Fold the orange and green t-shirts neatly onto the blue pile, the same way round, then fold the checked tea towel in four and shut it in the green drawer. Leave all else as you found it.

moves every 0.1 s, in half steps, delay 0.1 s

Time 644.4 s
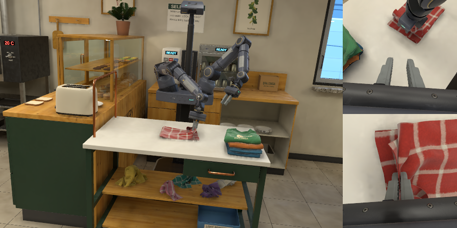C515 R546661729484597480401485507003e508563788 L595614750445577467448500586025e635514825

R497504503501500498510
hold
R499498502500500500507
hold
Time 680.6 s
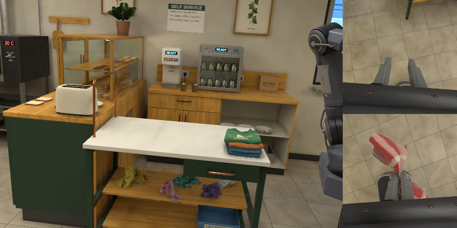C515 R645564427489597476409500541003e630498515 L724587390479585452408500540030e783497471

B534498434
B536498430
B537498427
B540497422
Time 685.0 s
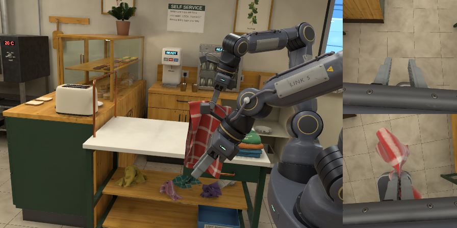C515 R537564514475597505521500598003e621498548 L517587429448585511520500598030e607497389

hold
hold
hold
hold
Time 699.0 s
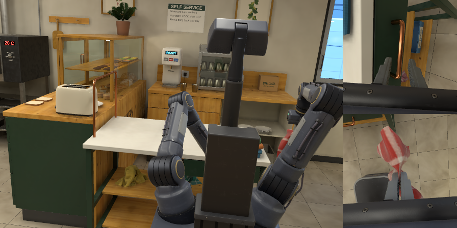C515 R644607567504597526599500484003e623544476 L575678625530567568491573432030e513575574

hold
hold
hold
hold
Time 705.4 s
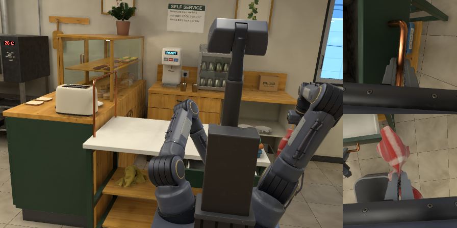C515 R645607567504597526599500484003e623544476 L577690603530566569492574433012e520585578

L487500442
L487500442
L487500442
L487500442
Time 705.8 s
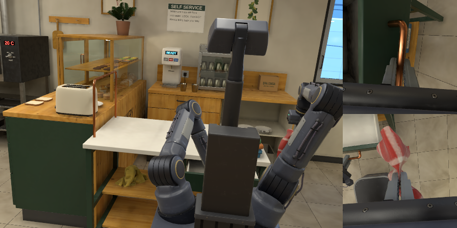C515 R645607567504597526599500484003e623544476 L575690593530566569492574433012e523585578

L489500453
L488500461
L490500464
L490500464
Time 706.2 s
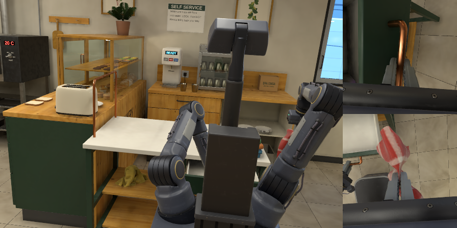C515 R645607567504597526599500484003e623544476 L574690585530566569492574433012e527587577

L490500464
L489500468
L489500474
hold
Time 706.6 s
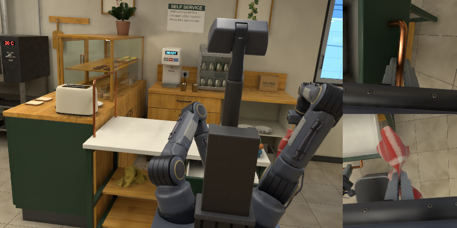C515 R645607567504597526599500484003e623544476 L574690581530566569492574433012e529587576

hold
hold
L489500480495502503504
L489500472493502502500
L488500469493502504500
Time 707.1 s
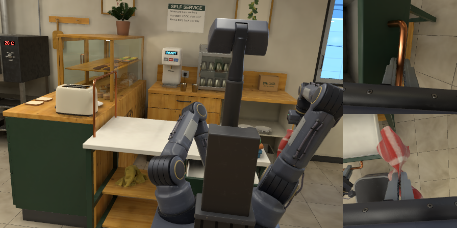C515 R645607567504597526599500484003e623544476 L574690580530567568492573432012e529587576

L488500469493502504500
L488500469493502504500
L488500469491502504500
L488502469491500504500
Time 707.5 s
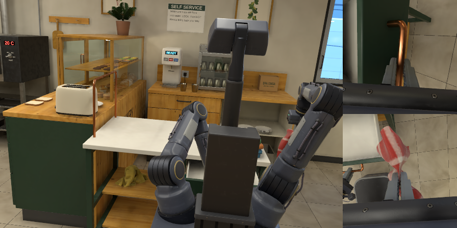C515 R645607567504597526599500484003e623544476 L573690576530569565492570429012e529587576

L487502471493500504500
L490502476
hold
hold
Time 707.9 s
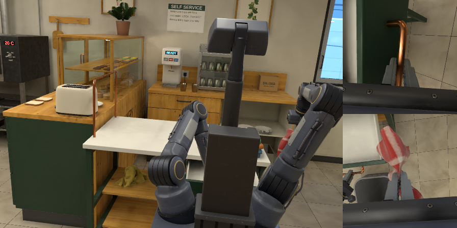C515 R644607567504597526599500484003e623544476 L573690573530571564492568427012e529586576

hold
L489502480495502503500
L489502474493502504500
L488502469493502504500
L488502469493502504500
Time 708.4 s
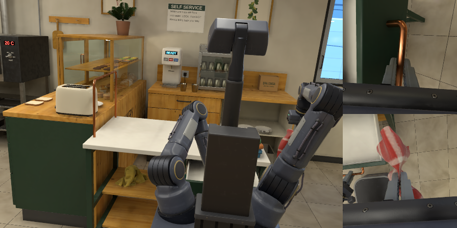C515 R645607567504597526599500484003e623544476 L573690572530573562491567426012e529586576

L488502469493502504500
L488502469493502504500
L488502469493502504500
L488502469493502504500
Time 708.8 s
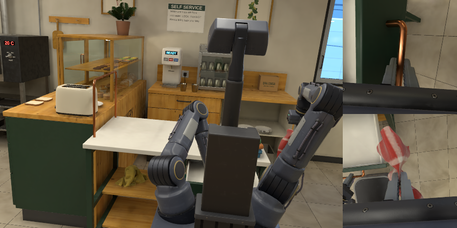C515 R645607567504597526599500484003e623544476 L572690568530575560491564424012e530586575

L488502476
hold
hold
B499500500
B491500500
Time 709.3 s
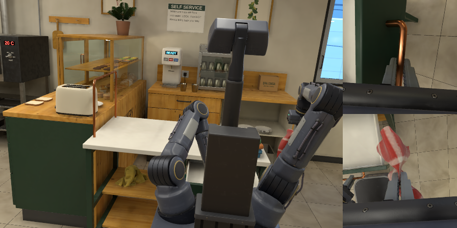C515 R645607567504597526599500484003e623544476 L572690566530576558491563423012e530586575

B479500500
B473500500
B478500500
hold
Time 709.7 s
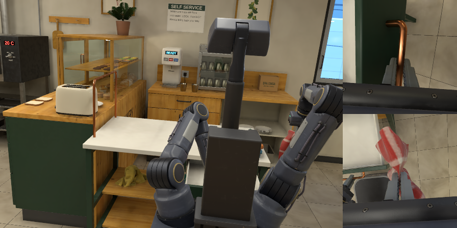C515 R643607560504597526599500484003e621544468 L571690558530576558491563423012e529586567

hold
hold
L488502499499500504500
L490502499
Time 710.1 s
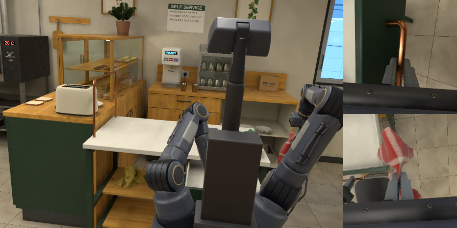C515 R643607558504597526599500484003e621544467 L571690555530576557491562422012e529586565

hold
hold
L498498499500500500500
hold
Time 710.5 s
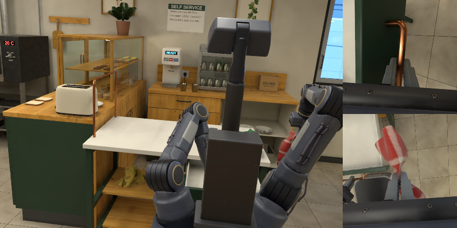C515 R643607558504597526599500484003e621544467 L571690555530576557491562422012e529586565

hold
hold
hold
hold
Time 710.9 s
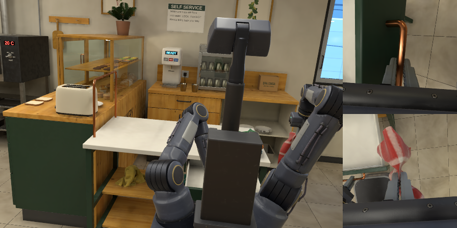C515 R643607558504597526599500484003e621544467 L571690555530576557491562422012e529586565

hold
hold
hold
hold
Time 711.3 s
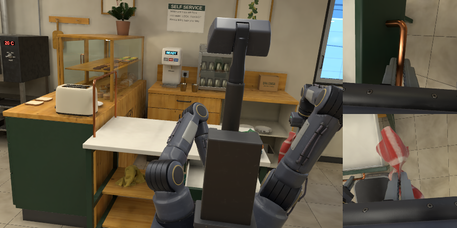C515 R643607558504597526599500484003e621544467 L571690555530576557491562422012e529586565

hold
hold
hold
hold
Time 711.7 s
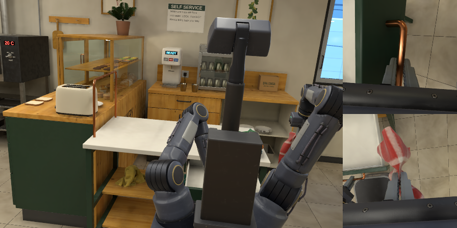C515 R643607558504597526599500484003e621544467 L571690555530576557491562422012e529586565

hold
hold
hold
hold
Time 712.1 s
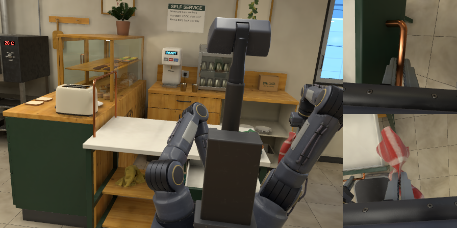C515 R643607558504597526599500484003e621544467 L571690555530576557491562422012e529586565

hold
hold
hold
hold
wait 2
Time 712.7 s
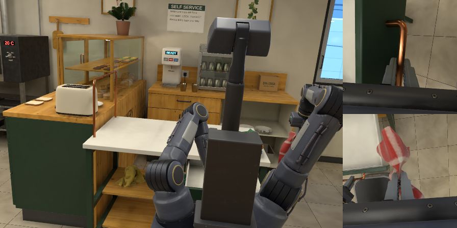C515 R643607558504597526599500484003e621544467 L571690555530576557491562422012e529586565

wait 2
L498498499500500500508
hold
L498498499500500500510
L498498499500500500508
hold
L499500498
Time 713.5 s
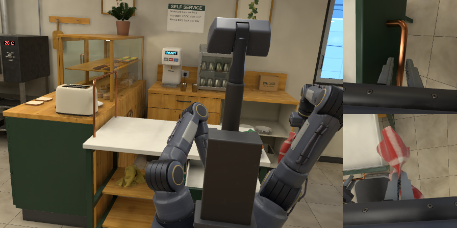C515 R643607558504597526599500484003e621544467 L571690555530576557491562422022e529586565

L499500498500500500508
hold
hold
hold
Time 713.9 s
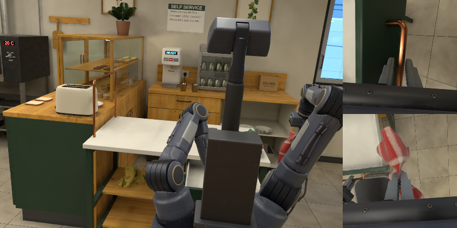C515 R643607558504597526599500484003e621544467 L571690555530576557491562422020e529586565

hold
hold
hold
Le482524520
Le459556542
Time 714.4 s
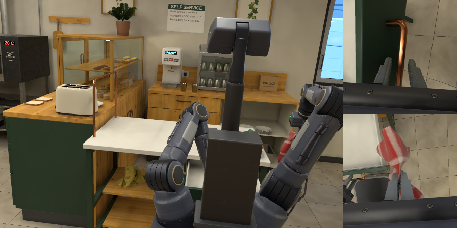C515 R643607558504597526599500484003e621544467 L571690555530576557491562422030e527587567

Le446576549
Le446584545
Le448588537
Le450592529
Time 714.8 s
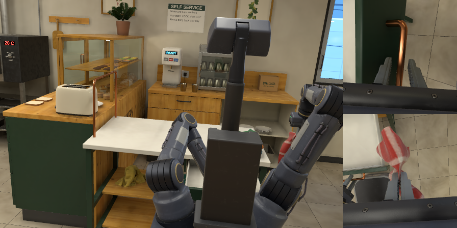C515 R643607558504597526599500484003e621544467 L571690555530577557491562422030e519600575

Le450598523
Le452602515
Le455610506
Le459604499
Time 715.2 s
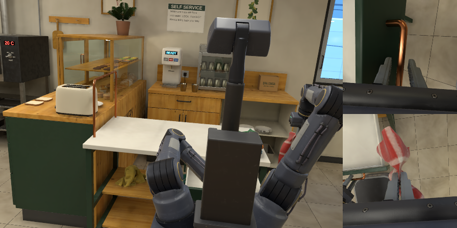C515 R643607558504597526599500484003e621544467 L571690555530577557491561422030e508621580

Le463604489
Le468602482
L496490493
L492478485e510494501
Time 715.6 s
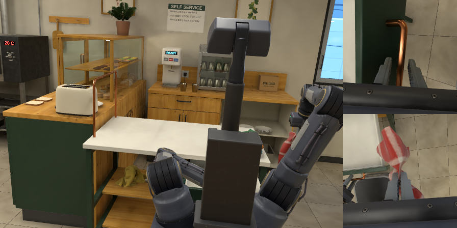C515 R643607558504597526599500484003e621544467 L570690554530577557491561422030e499646578

L490472478e523462509
L490472478e523466507
L492480483
hold
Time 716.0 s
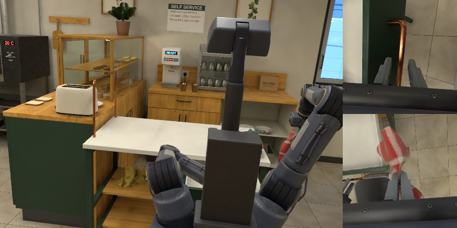C515 R643607558504597526599500484003e621544467 L569685550530577557491562422030e503641579

hold
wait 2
R485498510 L480472505495496509500e493456509
R471498521 L462446510489492518500e484406512
R468498526e507498510 L453436511486492519500e471382508
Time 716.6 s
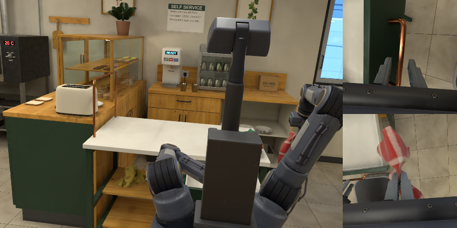C515 R642607559504597526599500484003e622544468 L567682551527578556490560421030e503637579

R468498524e511502520 L454438510486490519500e463384500
R466496524 L454436510486490521500e458380488
R468496524 L455436510486490521500e452384478
R468498524 L455438510486490519500e447390468
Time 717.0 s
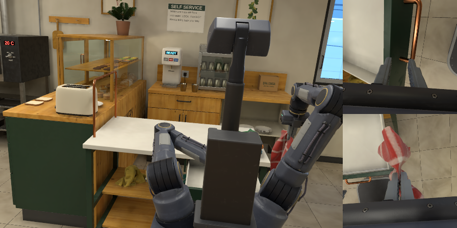C515 R634607565504597525599500484003e625544473 L556666554509587548488549414030e493604578

R466498525 L455442512485490516500e443406461
R464500525 L450454521485490508500e417444464
R461502526 L447468533484492497500e393490467
R461504526 L446478536483494493500e389516468
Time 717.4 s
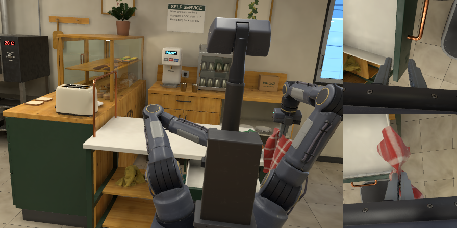C515 R628607571504597526599500484003e627544477 L547656557498592540490539409030e481591572

R459504528 L445478538486492492500e396522464
R461502526 L446478536486492492500e407524461
R461502526 L445476538486494492500e417526457
R461504526 L445478538485494494500e427526458
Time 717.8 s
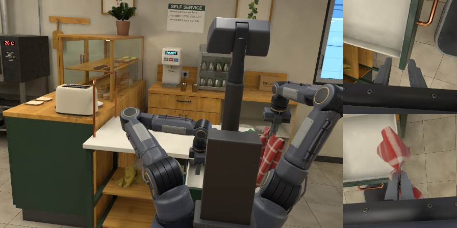C515 R620608577504597525599500484003e629545485 L535651566502596528497528404030e458596565

R461504526 L445478538483492493500e436528461
R461502526 L446476536484492491500
R461504526 L448476535486492492500
R461504526 L448478537485492494500
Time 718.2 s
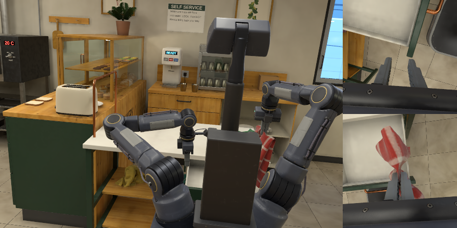C515 R611609584504597525599500484003e630546493 L524646575507598516503516401030e443601556

R461504526 L446478536485494494500e470504468
R462502524 L448476537486494492500e475488466
R462502524 L448476537486494490500
R467504522499500502500 L453480534494496484500
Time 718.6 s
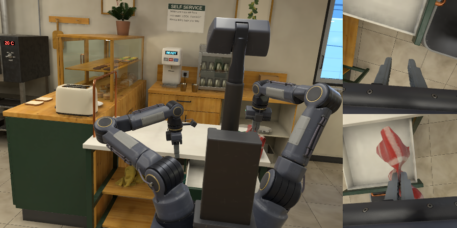C515 R603610590504597525599500484003e630548502 L512641583512599505509504400030e436602548

R470506518498498501500 L457484533501498475500
R473506515496498501500 L460486530504500470500
R470506516496498501500 L460486532505500468500e469556470
R471506515496498501500 L461486533504500470500e479552479
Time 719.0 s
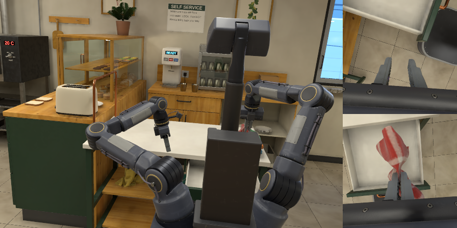C515 R596611595503597523599500485003e628550510 L502637591529596503510500401030e429608541

R470504516 L460484532504500470500e483548480
R472504517496500501500 L460484532504500470500e486550483
R473506515496500501500 L462486531503500470500
R473506515496498501500 L462486531503500470500
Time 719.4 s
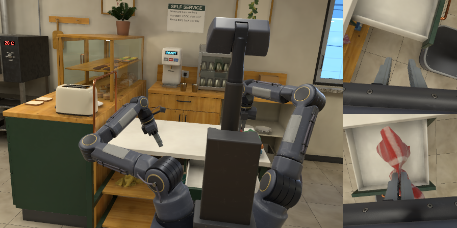C515 R588613599503598520599500486003e625552520 L492634599553584505510500401030e425622537

R473504513 L463486529504498472500
R485502508498500499500 L479490517503498482500
hold
L502498499
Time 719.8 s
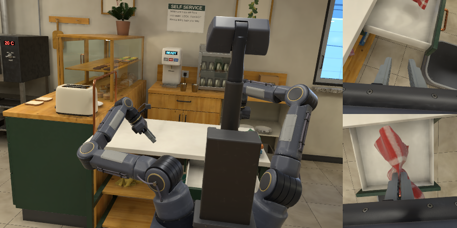C515 R583614602503598517599499487003e622554524 L485632605567574507511500401030e424626536

hold
hold
hold
R503498497 L503498497
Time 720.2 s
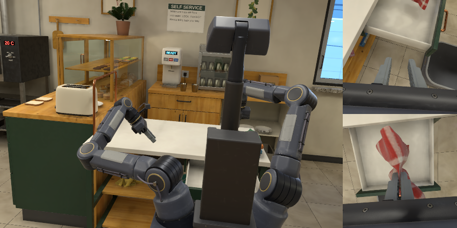C515 R584614602503598517599500487003e622554524 L485632605567574507511500401030e424626536

R505498497 L505498497
hold
hold
hold
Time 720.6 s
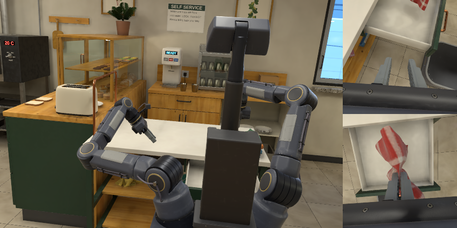C515 R584614602503598517599500487003e622553524 L486632605567574507511500401030e424626536

hold
hold
hold
hold
